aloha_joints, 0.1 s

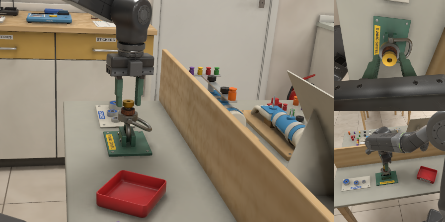R joints 15 28 84 0 68 120, 502 -182 121, 0 0 -100, 71 -71 -1, 40. Torso joints 324. Camera -522 -662 493, 89 32 -33, 36 -93 7
[0.255, 0.492, 1.466, 0.003, 1.188, 2.099, 0.36, 0.324]

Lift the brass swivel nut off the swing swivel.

[0.253, 0.491, 1.471, -0.005, 1.181, 2.104, 0.00, 0.324]
